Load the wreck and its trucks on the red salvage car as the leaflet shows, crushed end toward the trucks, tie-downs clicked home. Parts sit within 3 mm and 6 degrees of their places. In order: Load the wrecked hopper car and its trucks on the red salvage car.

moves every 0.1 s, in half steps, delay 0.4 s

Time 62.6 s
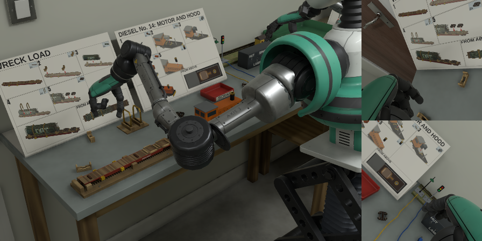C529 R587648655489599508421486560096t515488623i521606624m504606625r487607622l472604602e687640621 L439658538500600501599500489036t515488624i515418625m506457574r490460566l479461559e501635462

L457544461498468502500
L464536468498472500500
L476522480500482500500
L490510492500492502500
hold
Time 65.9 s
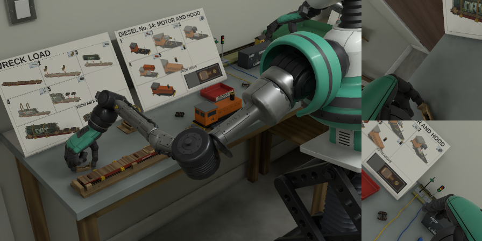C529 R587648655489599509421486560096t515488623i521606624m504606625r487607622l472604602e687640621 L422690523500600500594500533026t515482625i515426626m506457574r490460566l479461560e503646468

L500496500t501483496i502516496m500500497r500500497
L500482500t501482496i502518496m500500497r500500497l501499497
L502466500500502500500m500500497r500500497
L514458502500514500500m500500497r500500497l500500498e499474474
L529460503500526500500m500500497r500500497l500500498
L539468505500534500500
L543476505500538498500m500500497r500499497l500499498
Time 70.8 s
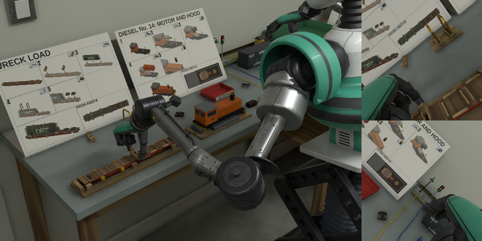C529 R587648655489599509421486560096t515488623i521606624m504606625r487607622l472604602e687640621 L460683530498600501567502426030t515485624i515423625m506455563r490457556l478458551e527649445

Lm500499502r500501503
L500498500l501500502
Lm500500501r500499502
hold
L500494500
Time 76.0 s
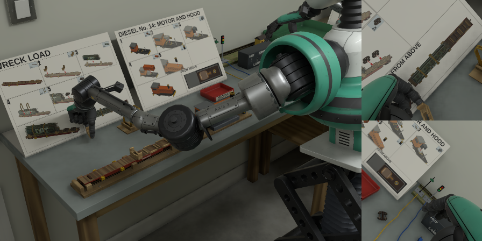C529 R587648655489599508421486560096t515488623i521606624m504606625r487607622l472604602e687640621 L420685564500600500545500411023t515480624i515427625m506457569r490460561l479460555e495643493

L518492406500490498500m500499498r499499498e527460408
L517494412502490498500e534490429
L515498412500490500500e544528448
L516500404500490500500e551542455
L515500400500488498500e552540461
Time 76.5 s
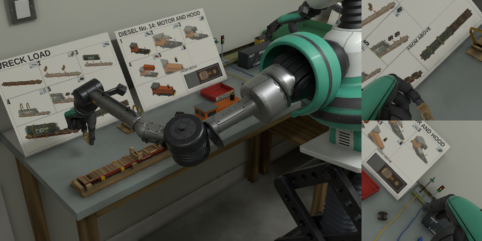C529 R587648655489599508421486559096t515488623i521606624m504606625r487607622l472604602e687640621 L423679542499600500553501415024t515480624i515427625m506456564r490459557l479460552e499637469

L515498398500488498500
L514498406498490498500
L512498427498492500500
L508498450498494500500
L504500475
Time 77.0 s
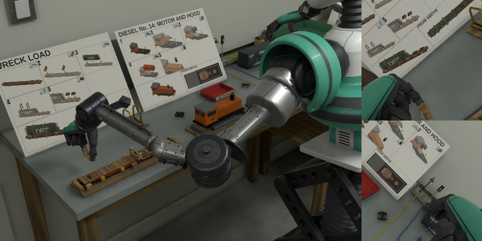C529 R587648655489599508421486560096t515488623i521606624m504606625r487607622l472604602e688640621 L428678516499600501562502421024t515480624i515427625m506456563r490458556l478459551e513644453

hold
hold
L500500498
L502504498
L502516498502500500500
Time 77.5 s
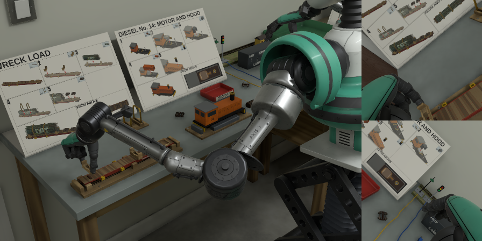C529 R587648655489599508421486560096t515488623i521606624m504606625r487607622l472604602e687640621 L430677505498600500565501424024t515480624i515427625m506456563r490458556l478459551e518647450

L502524498
L502524498502498500500
L502518498
L500514500
L500510500
L500506500
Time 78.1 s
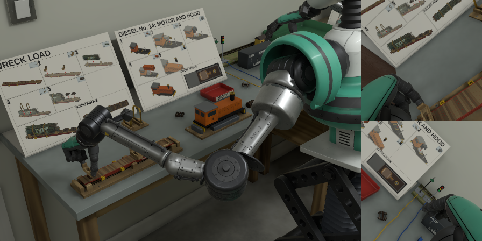C529 R587648655489599509421486560096t515488623i521606624m504606625r487607622l472604602e687640621 L430681504499600501565502424024t515480624i515427625m506456563r490458556l478459551e520649450

hold
hold
hold
Ri501500500r500495501
Rm501500500r500472499l501485506
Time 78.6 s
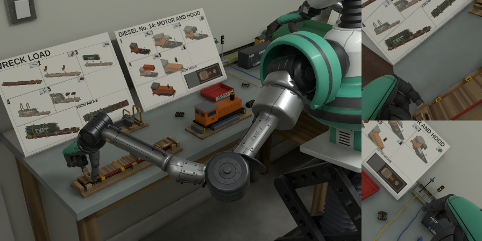C529 R587648655489599509421486560096t515488623i521606624m504606625r487607622l472604602e687640621 L430683504499600501566502425024t515480624i515427625m506456563r490458556l478459551e520649450

Ri502500500m502500500r501440477l505454502
Rr502443452l507437477
Rr505469448l506455454
Rr502494469l504484459
Rr500500490l501500482
Rr500500498l500501494
R502510498498500498500t500504501i500493501m500495500r500500499 Lt500489498i501511498r500499500l500499500
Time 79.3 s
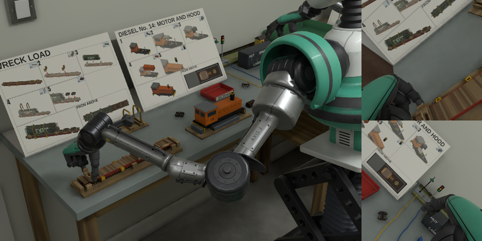C529 R587648655489599509421486560096t515488623i523606624m506606625r489547598l475555602e687640621 L430683504499600501566502425024t515480624i515427625m506456563r490458556l478459551e520649450

R505532493495502493500t500510501i500487501m500490500 Lt500498500i500502500r500499500l500499500
R510560486489504486500t500511501i501486501m500488500 Lt500501500i500499500r500501500l500501500
R513584481484504480500t500512500i501495500m500488500l501500499 Lt500501500i500499500r500501500l500501500
R515592481484502480500t500505500i500496500m500495500 Lt500502500i500498500
R513578483487502484500t500502500i500499500 Lt500502500i500498500
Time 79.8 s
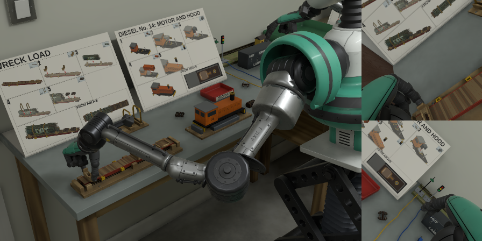C529 R588649655489599508421486560096t515489623i523603625m506605625r490540567l478539561e688640621 L430683504499600501566502425024t515480624i515427625m506456563r490458556l478459551e520649450

R510552488492502487500t500513500i499492500m500494499r500500498l500500498 L500498500t500504500i500496500
R505524493t500503500i500499500m500499500r499500500l499500500 Li500497500m500501503r500501502l501500501
R500506498t500499500m500499500l500500501 L500490500m500500506r500501504l501501503
R500500500500500500500r500500501 L500472500m500501507r500499505
Rl501500500 L500452500m500500506r500500506l501501506
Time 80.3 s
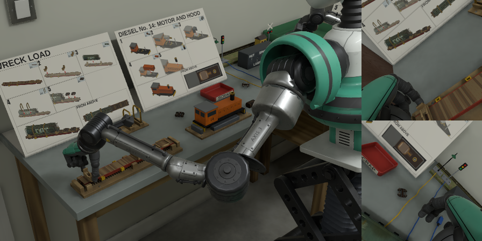C529 R591668651504600497422505562073t515502624i524590626m506591625r490540566l479539560e688643619 L430684504499600501566502425028t515483624i515424625m506456563r490459556l478459551e520649450

L500434500i500499500m500500505
L500422500r500501503
L500416500r500500502l500500502
L500420500
L500436500r500500501e482472499
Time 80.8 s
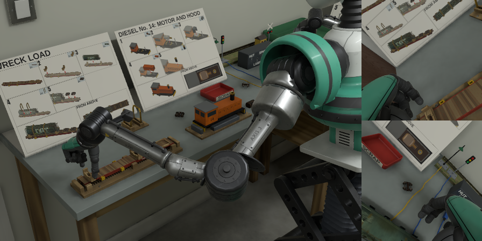C529 R592672650507600495422509563069t515504625i524589626m506589625r490540566l479539560e688644619 L430677504499600501566502425032t515486624i515421625m506457572r490459563l479461556e519647450

L500458500e487478498
L500482500
hold
hold
hold
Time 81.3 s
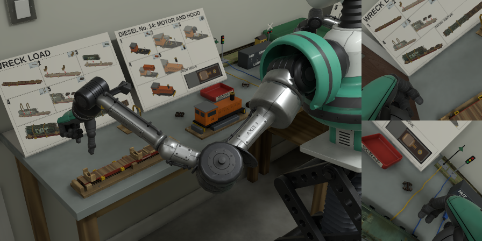C529 R592672650507600495422508563069t515504625i524589626m506589625r490540566l479539560e688644619 L430658504498600501566502425033t515486624i515420625m506456574r490460566l479461559e514641450

hold
R502520500500500498500
R502540502499502496500
R502546502499502496500
R502542502
R502538500500500498500
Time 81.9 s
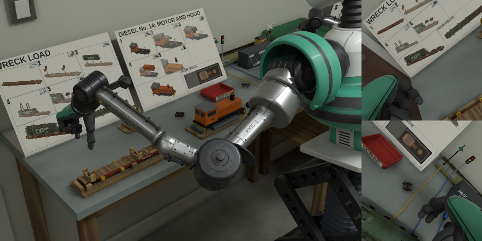C529 R592673650507600495422509563069t515504625i524589626m506589625r490540566l479539560e688644618 L430657504499600501566502425033t515486624i515420625m506456574r490460566l479461559e514641450

R502534500
R500530500
R500528500
R500518500
R500506500
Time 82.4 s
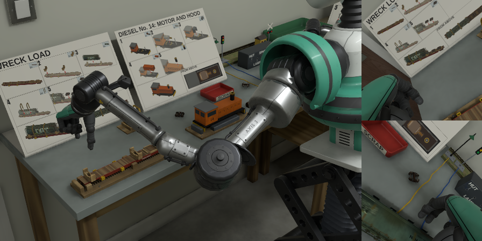C529 R593684650510599494423511563069t515504625i524589626m506589625r490540566l479539560e688647617 L430657504499600501566502425033t515486624i515420625m506456574r490460566l479461559e514641450

hold
hold
hold
hold
Li501499501m500500501
Lt500506501i502492502m499499512
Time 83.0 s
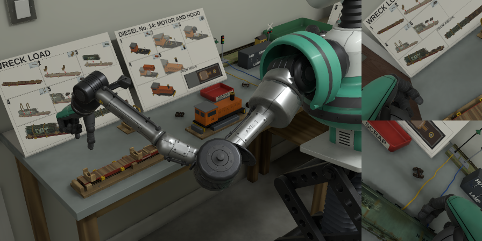C529 R592688650510599494423511563069t515504625i524589626m506589625r490540566l479539560e688648616 L430657504499600501566502425033t515486624i515420625m506456574r490460566l479461559e514641450

Lt500515501i505486501m499491532
Lt500521499i506480499m499462546
Lt500519498i505484498m501441536
Li504490498m501455517
Lm501473502
Lm501490499
Lm500494499
hold
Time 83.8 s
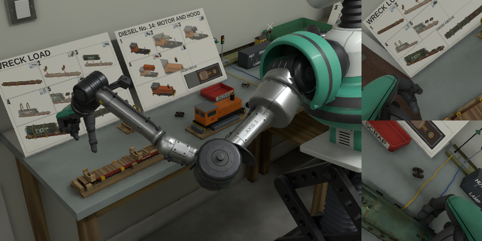C529 R592688650510599494423511563069t515504625i524589626m506589625r490540566l479539560e688648616 L430657504499600501566502425083t515508624i521398625m505421623r490460566l479461559e514641450

Li500499500
hold
Rt500505500i500496500m501495500 L510496508502504500500t500490501i500506501m500506500
L526490524506510501500t500484501i500511500m500512500
Ri500496500m500495500 L544484543513518502500t500485501i500510500m500513500
Rt500504500i500496500m500495500 L561480558519524503500t500493500i501507499m500512500
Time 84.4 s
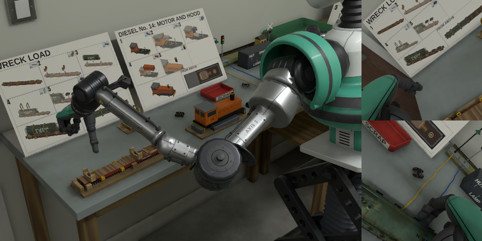C529 R592688650510599494423511563069t515504625i524589626m506589625r490540566l479539560e688648616 L430657504499600501566502425096t515512623i523395625m506394625r490460566l479461559e514641450

Rt500504500i500496500m500495500 L571478569523528502500t500495500m500505500
Rt500504500i500495500m500495500 L575476572523528502500t500496500i500504500m500505500
Rt500504500i500495500m500495500 L576476574523530502500i500504500m500504500e515524505
Rt500504500i500495500m500495500 L576474574523530502500i500504500e511522506
Rt500499500i500495500m499500500 L574476574523530502500t500497500i500501500m500501500e508522511
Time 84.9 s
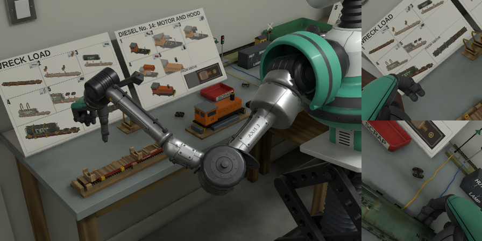C529 R592688650510599494423511563055t515511625i524582626m506581625r490540566l479539560e688648616 L442653516498599514552513416071t515495624i524409626m506410625r490460566l479461559e517647451

Rt500506499i500497499m500498499 L574476574525530502500t501490500i500503500m500504500r500500498l500500499e507524515
Rt501520497i499492499m500491498r500500498l500500498 L574476576525530502500t500501500i500501500m500501500r500500501l501500500e505522515
Rt502534492i499486497m500485496r500500497l500500497 L576476574523528502500r500500501e501520518
Rt503535491i498483497m499483495r500500497 L576476574523528502500m500498500l500500501e499518518
Rt503534490i499477495m499484495r500500497l501501497 L574476574525530502500t500502500
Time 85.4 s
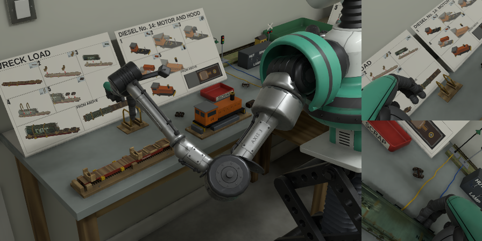C529 R592688650510599494423511563050t515512625i524577626m506578625r490540566l479539560e688648616 L460647534500595531531529409062t515491624i524413626m506414625r490460566l479461559e520652452

Rr500500497 L572478575525530502500
Ri499477495r500500497l501501498 L572478575523530504500
R500492500t504534490r500500497l500500498 L574476574523530504500
R500480500 L574476574525528502500
R500458500r500501497l500500498 L572478575525528502500
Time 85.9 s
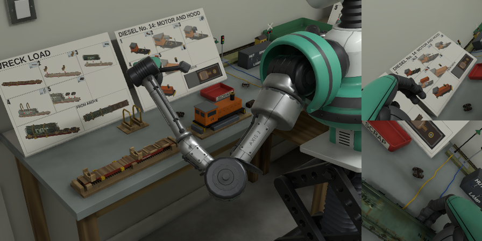C529 R593688650510599494423511563042t515518624i523578625m507573624r490540562l479540556e688648616 L479641555508587548506548412063t515492624i524414626m506414625r490460566l479461560e520656457

R498438498 L570478573523528502500
R490424492498506498500 L562480564521526502500
R474422480493514497500t505534490r499501499l500501499 L547484551516520501500
R458434467487522496500 L528492532511512502500e492504524
R445454455483528497500 L511496514e495500507
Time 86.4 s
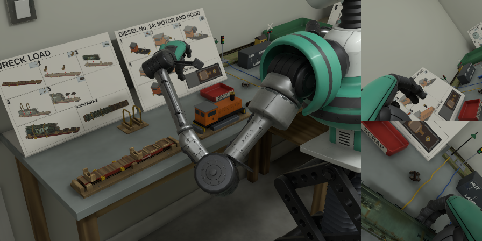C529 R593682650510599494423511563042t515518624i524577625m508573624r490541558l479540553e688647617 L498634575520577561483564425063t515492624i524414626m506414625r490460566l479461560e516659466

R438468450481530495500r500501499l500501499
R438474448481532495500e405508527
R438474448481532495500e416484529
R440474449481532495500e424472529
R440474449481532495500e425468525
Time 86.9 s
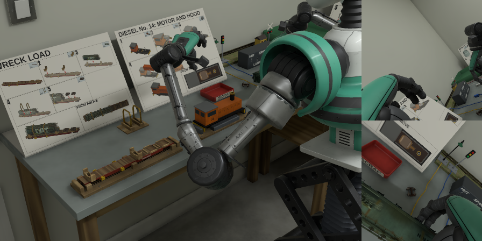C529 R583666642510598483436519574042t516518624i524577625m508572624r490542557l478541551e674649623 L507631584526571565473570434063t515492624i524414626m506414625r490460566l479461560e512661474

R440476447481534495500e426466521
R440474447481534497500e428462517
R440476449481532497500e431462512
R440476449481532495500e433460510
R440476449481534495500e436456505
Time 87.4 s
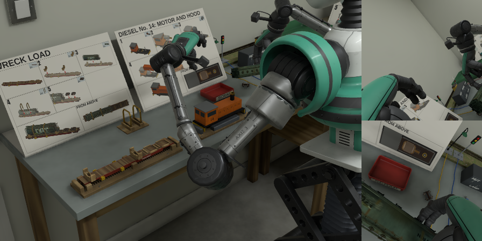C529 R567660628506593464460535585042t516518624i524577625m508572624r490542556l478542551e652646630 L507631584526571565473570434063t515492624i524414626m506414625r490460566l479461560e512661474

R442476449481534497500e440456502
R442474449481532497500e443456498
R442476447481532497500e444454495
R440474447481534497500e446450491
R442476449481534497500e449452489
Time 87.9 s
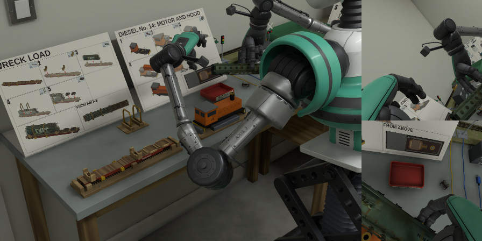C529 R551654614497586448488551585042t516518624i524577625m508572624r490542556l478542551e634636633 L507631584526571565473570434063t515492624i524414626m506414625r490460566l479461560e512661474

R442476449481532497500e451452486
R449478452483530497500e457454485
R457480461485526496500e467460487
R471486475490518500500e478472492
R488494488496508501500 L502500500
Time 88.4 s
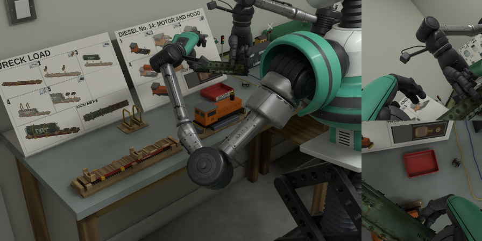C529 R535647600482576438514565575042t516518624i524577625m508572624r490542556l478542551e619624631 L507631584526571565473570434063t515492624i524414626m506414625r490460566l479461560e512660474

hold
hold
hold
L506516511500498498500
R500498500 L510530523497498496500
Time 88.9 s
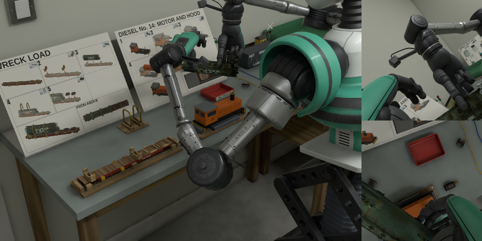C529 R527644593473571435527571565042t516518624i524577625m508572624r490542556l478542551e611615628 L507631584526571565473570434063t515492624i524414626m506414625r490460566l479461560e512661474

L513536526
L513532526498498498500
L512530524
L512526524
L510524523
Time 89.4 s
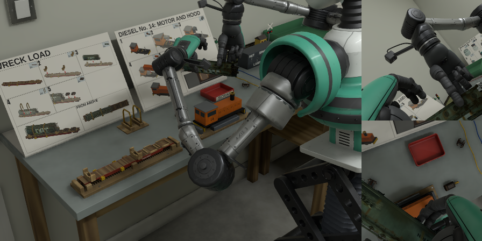C529 R527644593473571434527571566042t516518624i524577625m508572624r490542556l478542551e611615628 L509635587527571565475570433063t515492624i524414626m506414625r490460566l479461560e513662475

Rt504535489i499478495m498486496r500501500 L510522521
L504514513
hold
hold
L502498498
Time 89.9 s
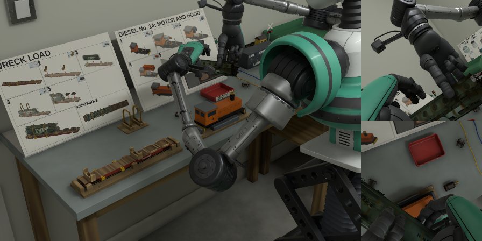C529 R527644593473571435526571566042t516518624i524577625m507572624r490542556l478542551e611615628 L511643593527572564475570433063t515492624i524414626m506414625r490460566l479461560e514664477

Lt500497500i500502500m500503500
Lt500495500i500504500m500505500
L500500500t500495500i500504500
Lt500495500i500504500m500505500
Lt500496500i500505500m500505500
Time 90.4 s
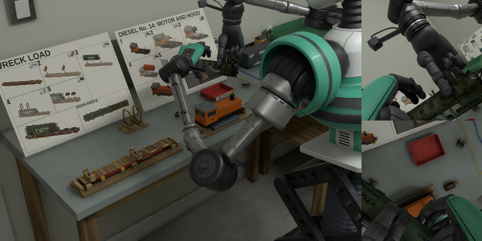C529 R527644593473571434526571566042t516518624i524578625m507573625r490543556l478542551e611615628 L512644595527572564475570433063t515492624i524414626m506414625r490460566l479461560e514665478

Lt500496500i500505500m500505500
Lt500496500i500505500m500505500
Lt500496500i500506500m500505500
Lt500496500i500506500m500505500
Lt500496500i500506500m500505500
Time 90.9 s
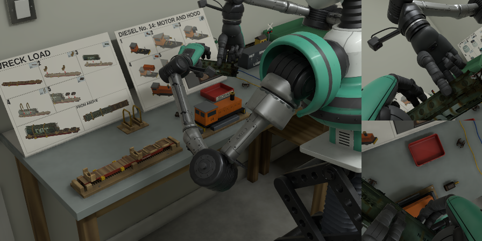C529 R527644593473571434526571566042t516518624i524578625m507573625r490543556l478542551e611615628 L512644595527572564475570433048t515485624i524421626m506422625r490460566l479461560e514665478

Lt500496500i500506500m500505500
Lt500496500i500501500m500505500
Lt500494499i499504499m500503499
Lt501480495i499511497m500508497r500500497l500500498
Lt503468490i498517495m500514494l501500497
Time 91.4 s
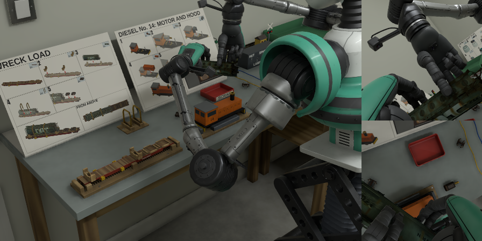C529 R527644593474571434526571566042t516518624i524578626m507573625r490543556l478542551e611615628 L512644595527572564475570433035t515480624i524429626m506429625r490460566l479461560e514665478

Lt503466487i498518494m500516493r500500497
Lt504465487i498520494m499518493r500500497l501499497
Lr500500497
Li497520494r500500497l500500498
Lr500500497l500500498
hold
Rt502526494i499483497m498489497 Lr500499497l500499498
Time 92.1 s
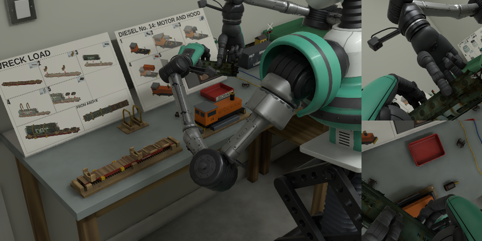C529 R527644593474571434526571566042t516518624i524578626m507573625r490543556l478542551e611615628 L512644595527572564476570433031t515477624i524431625m506431625r490460562l479461556e514665478

Rt501509499i500494499m499496499
Rt500499500i500501500m500501500
Rt500499500i500501500 Lr500499499l500499499
Rt500499500i500502500m500502500
Rt500499500i500502500m500502500
Rt500495500i500505500m500507500r500499501l500499501 Lr499499499
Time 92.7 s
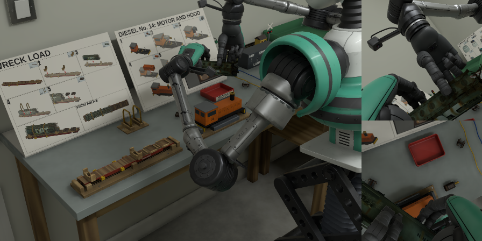C529 R527644593473571434526571566044t516517624i524578626m507573625r490543556l478542551e611615628 L512644595527572564475570433031t515477624i523431625m506431625r490459557l479459552e514665478

Rt500493500i500507500m500512500r500500503
Ri500505500m499512500r500499504l501498505
Rt499498500i500501500m499505500r500497505l501499504
Ri500497500m499499500r500498506l501499506
hold
Rr500501503l500499503
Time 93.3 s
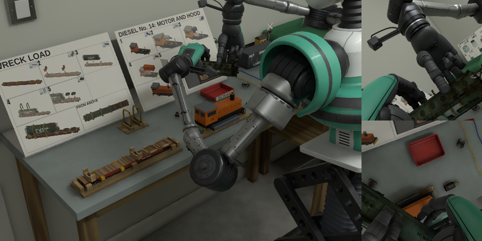C529 R527644593473571435526571566060t516510624i524586626m507584625r490543558l478541552e611615628 L512644595527572564475570433031t515477624i523431625m506431625r490458556l478458551e514665478

Rr500500502
R500498500l500500501e502486502
Re505480503
R502496502
R506484513
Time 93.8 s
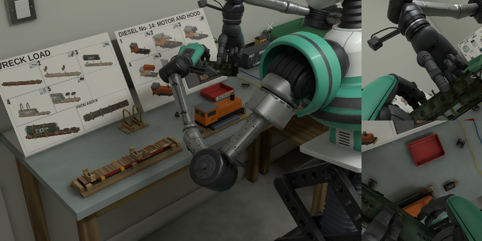C529 R527644593473571435526571566060t515509624i524584626m506585625r490541565l479539559e611615628 L512644595527572564475570433031t515477624i523431625m506431625r490458556l478458551e514665478

R511468529
R515458540e518476509
R517456542e520472509
R517458540e522466508
R513466530e515466505 Lt503465487l500500499
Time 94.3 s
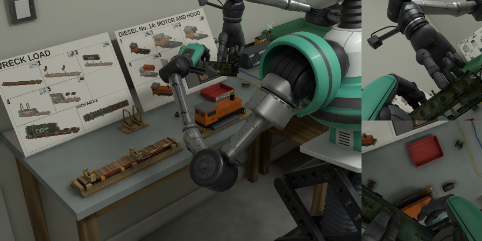C529 R528641595473571435526571566060t515509624i524584626m506585625r490540566l479539560e612612629 L512644595527572564475570433031t515477624i523431625m506431625r490458556l478458551e514665478

R509480517e513476504
R503492508
hold
hold
R514504512506492501500 L484504480496494499500
